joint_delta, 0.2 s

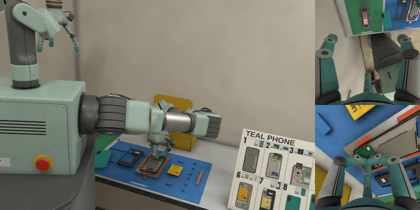R joints 58 66 -71 103 -135 98 91, 436 -400 17, 2 0 -100, -9 100 0, 0, tips 0 -6 131, 6 2 131, -5 3 131. L joints 134 10 -99 65 -101 137 -85, 463 49 495, 0 0 -100, 0 -100 0, 142, tips 0 82 147, 71 -41 147, -71 -41 147. Torso joints 355. Base. Camera -668 -278 666, 94 -9 -33, -7 -100 7

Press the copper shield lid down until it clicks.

R493493494490500495498532t500524477i470484463m530482462 L500495495490499503492500 T499 B500500500
